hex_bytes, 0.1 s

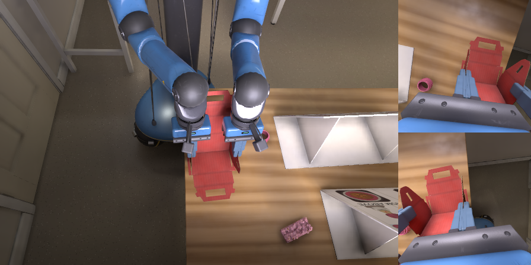R 15 654 258, 4 97 -26, -99 0 -13, 1. L 145 653 262, 3 97 -26, -99 0 -12, 1. Base. Camera 746, 5 90 44, 100 -6 0

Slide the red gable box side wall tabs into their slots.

83980A8357FC71480EFFF83D80B8417FC71480DFFF800800800
